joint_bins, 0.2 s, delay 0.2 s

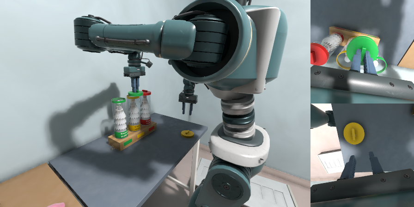R joints 55 69 -87 131 -119 75 -35, 293 -249 136, 0 2 -100, 98 19 0, 34. L joints 97 22 -94 94 -84 88 -108, 459 47 315, 1 0 -100, -1 100 0, 9. Torso joints 484. Base. Camera -77 565 461, 59 -76 -29, -79 -61 0

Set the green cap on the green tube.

118 119 125 126 114 127 155 79 126 131 128 107 126 129 104 14 128 128 128 128
